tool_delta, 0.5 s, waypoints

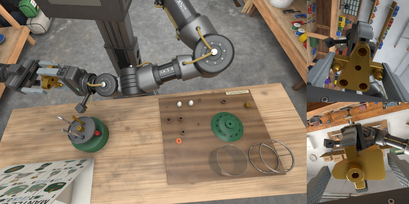R -378 389 295, 99 0 -17, 17 -1 99, 96. L -369 389 290, -99 0 17, 0 -100 0, 75. Base. Camera 735, -6 89 45, 100 6 0

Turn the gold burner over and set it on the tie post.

R500500500500500500474 L500500500501499499490 B500500500
